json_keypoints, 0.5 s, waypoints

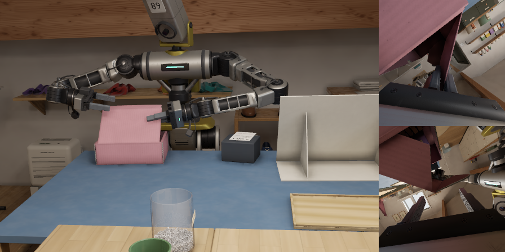R 367 -221 206, -7 98 -20, -98 -4 18, 84. L 396 -61 145, 19 -97 -15, 66 2 75, 9. Base. Camera 2049 282 537, -96 -12 -24, -11 99 -4
{"right": {"points": [375.5, -337.9, 229.6, 417.7, -218.8, 196.2, 315.8, -222.5, 215.1]}, "left": {"points": [372.9, 55.5, 163.1, 405.6, -60.7, 156.3, 386.4, -61.2, 134.6]}, "base": [0.0, 0.0, 0.000]}

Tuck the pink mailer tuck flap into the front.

{"right": {"points": [371.8, -317.8, 203.0, 409.0, -199.1, 167.9, 315.9, -201.9, 191.0]}, "left": {"points": [372.6, 55.6, 161.6, 402.0, -60.8, 152.2, 388.6, -61.3, 137.3]}}
